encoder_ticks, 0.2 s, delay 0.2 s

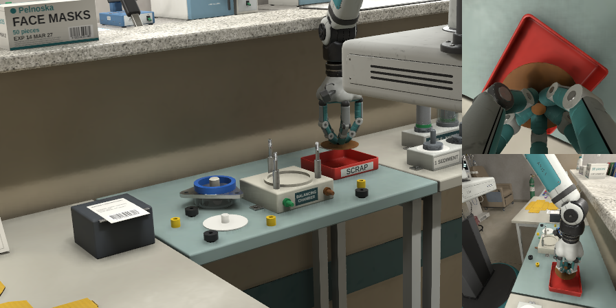R joints 20 63 78 1 39 3, 642 -209 80, 0 1 -100, 92 -40 0, 11, tips 0 -14 146, 13 -4 146, 8 10 147, -8 11 147, -13 -4 147. Torso joints 799. Base. Camera -678 972 532, 81 -53 -26, -56 -82 -6
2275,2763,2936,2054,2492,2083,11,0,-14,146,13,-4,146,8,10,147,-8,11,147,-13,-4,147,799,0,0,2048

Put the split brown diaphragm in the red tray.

2274,2834,2892,2051,2465,2083,0,0,-6,142,0,0,140,1,0,139,-2,2,141,0,0,139,799,0,0,2048
